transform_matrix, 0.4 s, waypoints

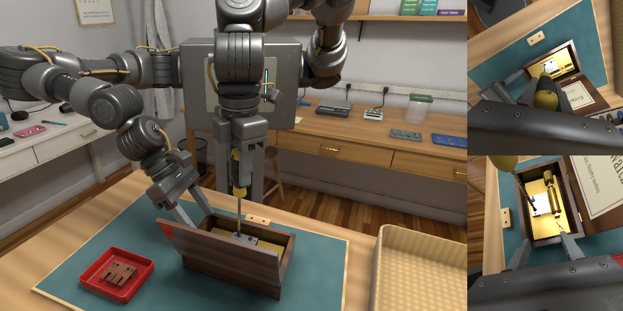R 524 -88 82, 22 54 -81, 93 -37 0, 59. L 543 -4 207, 1 0 -100, 88 47 1, 32. Camera 1002 -7 488, -88 -2 -47, -1 100 -1
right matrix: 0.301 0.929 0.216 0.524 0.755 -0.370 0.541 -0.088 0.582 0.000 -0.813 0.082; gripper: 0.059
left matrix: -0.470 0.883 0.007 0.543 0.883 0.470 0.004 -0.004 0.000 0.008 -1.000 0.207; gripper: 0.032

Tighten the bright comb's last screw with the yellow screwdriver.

right matrix: 0.301 0.929 0.213 0.525 0.758 -0.369 0.538 -0.088 0.578 0.000 -0.816 0.078; gripper: 0.060
left matrix: 0.470 0.883 0.000 0.544 0.883 -0.470 0.004 -0.006 0.003 -0.002 -1.000 0.204; gripper: 0.000
